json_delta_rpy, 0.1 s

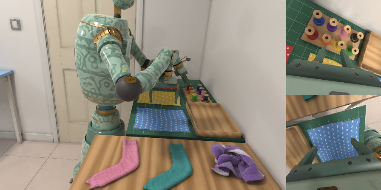R 342 -257 141, 1 0 -100, -100 0 -1, 110. L 527 176 108, 52 4 -85, 18 -98 6, 45. Base. Camera 270 -1186 521, -3 93 -36, 100 5 4

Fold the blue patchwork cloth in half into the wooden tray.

{"right": {"position": {"x": -0.1, "y": -0.3, "z": -1.7}}, "left": {"position": {"x": -2.8, "y": -4.9, "z": -0.2}, "rotation": {"roll": -0.4, "pitch": 0.5, "yaw": 1.6}}}
